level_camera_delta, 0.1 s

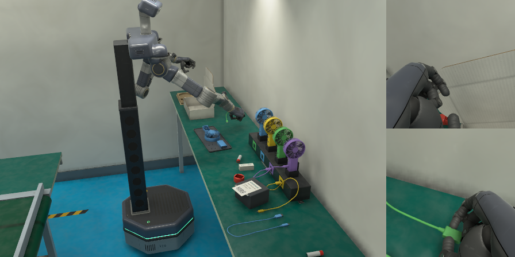R 259 1006 2234, -3 91 41, 100 0 8, 5, tips 18 32 106, 18 60 108, 7 45 63, -10 42 56, -22 42 51. L -41 746 2537, 47 88 -7, -78 37 -51, 17, tips 17 -25 106, 17 -70 108, 6 -44 74, -10 -40 66, -22 -39 59. Base. Camera 1051, -2 43 90, 100 4 0

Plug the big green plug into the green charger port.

R493497453500495500495t500507496i502491495m500500501r500501499l501499500 L500500500500500500501t500500500i500500500m500500500r500500499l500500500 B500500500
